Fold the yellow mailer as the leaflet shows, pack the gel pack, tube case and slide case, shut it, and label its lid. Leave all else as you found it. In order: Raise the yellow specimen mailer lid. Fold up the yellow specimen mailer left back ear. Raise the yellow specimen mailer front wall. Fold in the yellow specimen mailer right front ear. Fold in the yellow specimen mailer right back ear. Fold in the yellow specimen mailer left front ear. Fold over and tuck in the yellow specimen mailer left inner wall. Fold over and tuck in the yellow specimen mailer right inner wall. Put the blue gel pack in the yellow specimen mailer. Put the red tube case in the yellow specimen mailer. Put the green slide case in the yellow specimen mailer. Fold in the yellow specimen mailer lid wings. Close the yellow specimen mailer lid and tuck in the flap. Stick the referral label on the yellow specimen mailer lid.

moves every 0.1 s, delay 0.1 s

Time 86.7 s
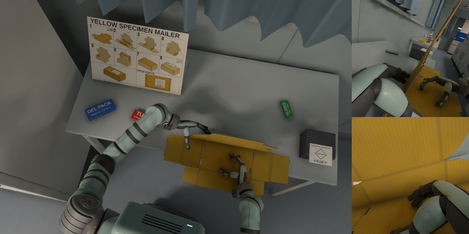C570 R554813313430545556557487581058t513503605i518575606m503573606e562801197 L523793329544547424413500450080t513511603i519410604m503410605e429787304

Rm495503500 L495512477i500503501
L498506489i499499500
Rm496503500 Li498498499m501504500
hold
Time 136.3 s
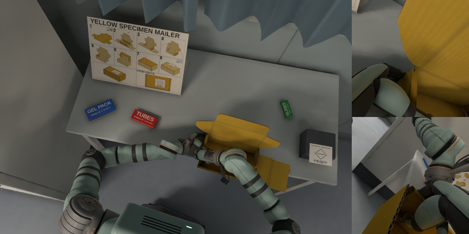C570 R527808317492599513408487537005t512531604i517549604m503549605e593773246 L536806332591533476495451413080t524510602i518413605m504412605e422782308

Rm501491496
hold
L499508501
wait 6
L500500501
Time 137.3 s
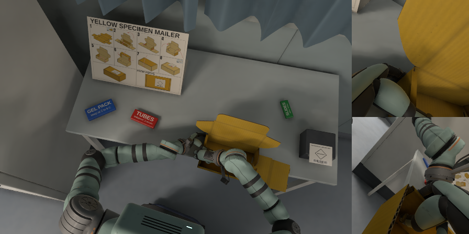C570 R527808317492599513408487537005t512531604i517549604m503549605e593773246 L536806332592533476495451413080t523510602i518413605m504412605e422782308

Rt502516494i500494498m501489495 L500492502
Rt503523489i499489495m501487493 L500486502t487494500e498496503
Rt503524489 L499484502t491495500
R500500499500499500500m500486493 L499488501502499498500t497498500
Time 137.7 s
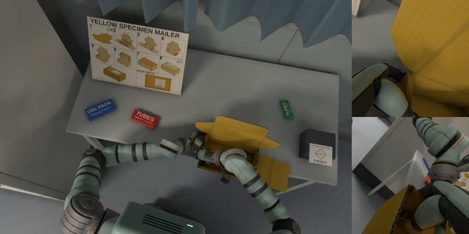C570 R527808318491599513408487537004t513532603i517548604m504549604e593773246 L536802333592533477495452412079t507504603i518413605m504412605e422780310

R500500499500498500500 L499494500501497499500t504504501
R501500500500497500500 L499497500500496499500t507505501
R501500500500496500500 L499498501500497500500
R501500500500496500500 L499499501500497500500t504502500
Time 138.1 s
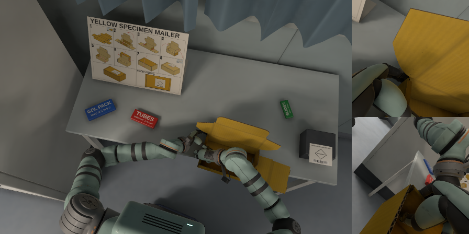C570 R527808318491599513407487534004t513532604i516548604m504549604e593773246 L536800333593532481498453412080t509507604i518413605m504412605e422782309

R501500500500497500500 L499500501500497500500e503508492
R501500500
hold
hold
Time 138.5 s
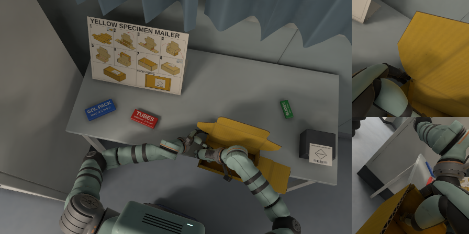C570 R527808318490599512405487530004t513532604i516549604m504548604e593772247 L535800334593532484501453412080t513509604i518413605m504412605e423784306

hold
hold
L500499499
L500499498
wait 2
Rt501523489i501489496
hold
L494497502
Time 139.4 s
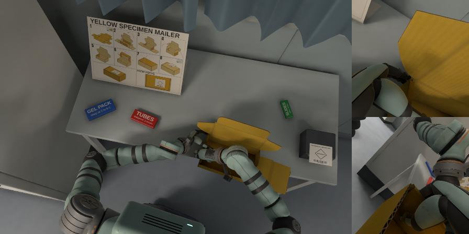C570 R527808318490599512405487530004t513532604i516549604m504548604e593772247 L535800334593532484501453412080t513509604i518413605m504412605e423784306

L482493508
Rt500520491i499491496 L471492513
R500499499t500518492i499492497m500488494 L465493514e467485505
Rt500509497i500496499m500494497 L462494514e465482504
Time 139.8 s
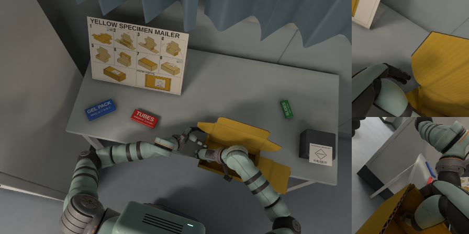C570 R528808318490599512405487530004t513532604i517549604m504548604e593772247 L528798337593532484501453412080t513509604i518413605m504412605e416782307

Rt500501500i501500500m500499500 L462494515e465480503
R500498499t500499500i501501500m500501500 L471494511e474483502
Rt500499500i500502500m500502500 L487497504e489491501
Rt500499500 Le498498501
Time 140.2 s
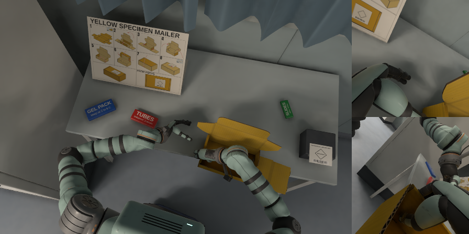C570 R528808318491599512405487530007t514531604i518550604m504550605e593772247 L513796344593532484501453412080t513509604i518413605m504412605e402774308

Ri500501500 L500499499
R500498499t500497499i500503500m500503500 L500499499
Rt500496499
Ri500502500
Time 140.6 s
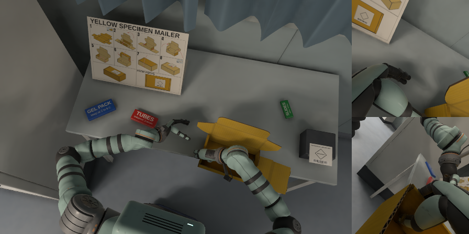C570 R528808318490599512405487530010t514529604i518552604m504552605e593772247 L512796344593532484501453412080t513509604i518413605m504412605e401773309

Rt499496500m500502500
R500497499t499495501i500503501m500504500
R500494499m499504500
R500492499t500494501i500505501m499505501
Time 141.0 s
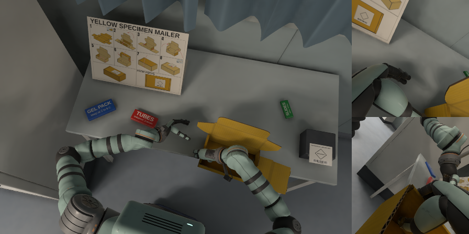C570 R528807318490599512405487530019t513524604i518555605m504556605e594772247 L512796344593532484501453412080t513509604i518413605m504412605e401773309

R500491499i500504500
R500492499
Rm500501500
hold
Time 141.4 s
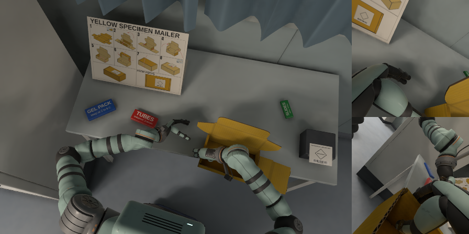C570 R528805318490599512405487530027t513519604i518559605m503560606e594770248 L512796344593532484501453412080t513509604i518413605m504412605e401773309

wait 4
R500499498
hold
hold
R500498499
hold
R500495499t500498500i500502500m500502500 L500497498502501500500t500499500m500501500
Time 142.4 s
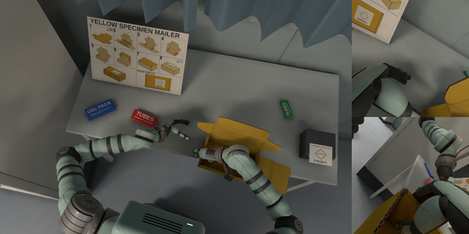C570 R528805318490599512405487530028t513519604i518560605m503560605e595770248 L512796344593532484501453412080t513509604i518413605m504412605e401773309

R499476499500500499500 L499491491508509505500
R500457498t500497500i500502500m500502500 L498484484515518510500t500498501i500501501m500502500
R509456492502501498500i500502500m500502500 L498480481518521512500t500499500
R521464485503502496500t500497500i500502500m500502500 L499480481518522512500i500502501m500502500
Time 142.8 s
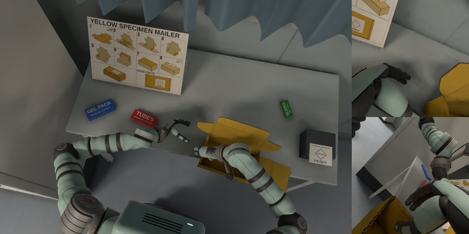C570 R528795318491599512405488530032t513517604i518562605m503562605e597765250 L512793340588541476492463407080t513508604i518413605m504413605e399768312

R533473478504503494500t500498500i500502500m500502500 L502482481518523512500e503461522
R540481474505503492500t500498500i500502500m500502500 L506484482518523512500t500498501m500502500
R541487474506503492500e522485462 L511487483518522513500t500497501
R539491475506503492500 L515491485518522513500t500490502i500505501m500504500
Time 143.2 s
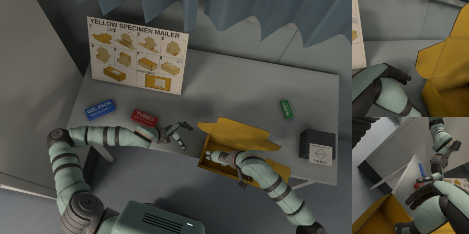C570 R543782308503598521406496534037t513514604i518564605m503564606e610753236 L512786331565567464462488408078t513506604i517415606m504415605e402750323

R536497478505503492500t500499500i500501500m500501500 L520495488517523512500t500499500i500502500m500501500
R533503481504503493500t500498500i500501500m500501500 L523498490517523512500t500495501i500502501m500503500
R531507484505503493500 L527500490518522512500t500503499i500498499m499500500
R528510486505503493500i500501500m500501500 L529501490518522512500t500499500i501500500m500502500
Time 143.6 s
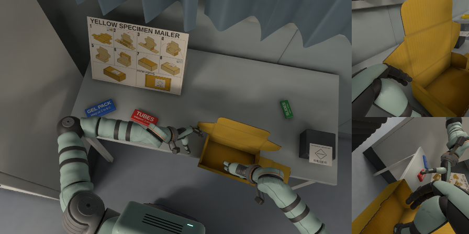C570 R557781300513595527407502538039t513514604i518565605m503565606e615749223 L520786327542584466437500423071t513502605i517418606m504418605e412743328

R527512486504503493500i500501500 L529502490518522512500t500493501i500505501m500503500
R527512486505503493500t500499500i500502500m500502500 L528503490518522512500t500500499i500502499m500501500
R527512487505503493500e499498471 L527506491517520511500t500498500i500502500m500502500
R526512487504503493500t500498500 L525509491516518510500t500505499i500497499m500501500
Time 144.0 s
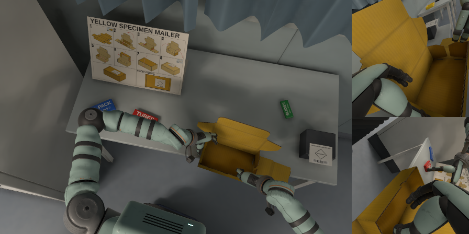C570 R570787294524591533410508542041t512512604i518566605m503566606e616746208 L532788323516597482414504449065t513498606i518421606m503420605e432737333

R526512487505503493500t500499500 L522517493513515508500t500502500i500499500
R526512487505503493500t500498500i500501500m500501500 L519527496509510505500t500495500i500504500m500503500
R526512487505503493500 L515536498504505502500t500500499i500501500m500501500
R526512487505503493500i500502500m500501500 L511541499501502501500t500495500i500503500m500503500
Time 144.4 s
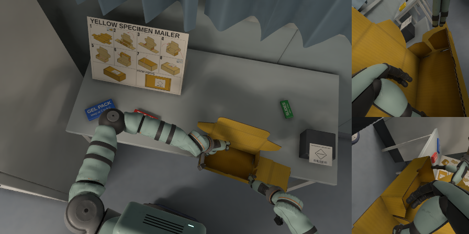C570 R585793288536585539413515547044t512511604i518568605m503568606e615743193 L543799321500600500404500471064t513499605i518421606m503422605e450741330

R526512487505503492500m500501500 L507537500t500503499i500500499m500499500
R526513487504503492500t500499500m500501500e495499480 L504529500t500502500
R526513486504503493500m500501500e494501481 L501515500
R525511487505503494500e493503482 L499504499t500501500i500499500
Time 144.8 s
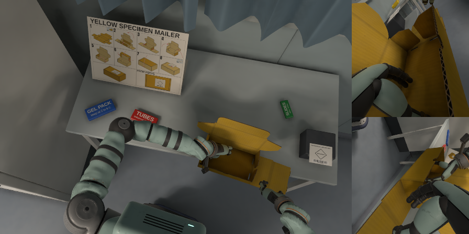C570 R597799283546577543417520552046t512510604i518569605m503569606e612741184 L547813321500600500404500473064t513500605i518422605m503423605e454749327

R515506492503502496500
L498502500500500500500
Lm500498501
hold
